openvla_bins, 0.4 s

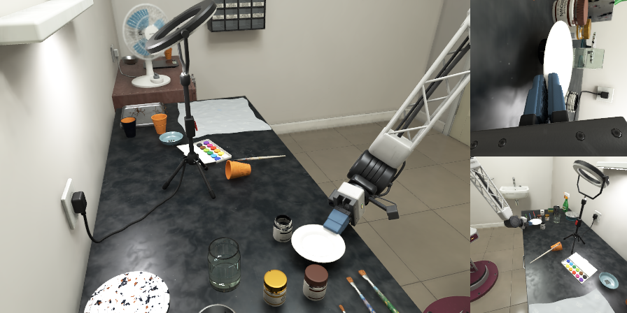R 233 170 796, -63 68 -37, -30 -65 -70, 5. Camera 587, -2 -87 -49

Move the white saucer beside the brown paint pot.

120 142 120 128 124 125 1
